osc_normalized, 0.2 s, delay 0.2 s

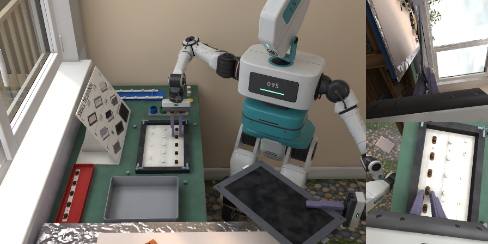R 233 -405 760, 23 12 -97, 46 -89 0, 22. L 546 278 897, 34 -94 0, 0 0 100, 7. Base. Camera 1617 361 1949, -72 -38 -58, -46 89 -1

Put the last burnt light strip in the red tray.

[0.002, 0.001, 0.025, 0.000, 0.000, 0.000, 1.00, 0.000, 0.000, 0.000, 0.000, 0.000, 0.000, 1.00, 0.000, 0.000, 0.000]
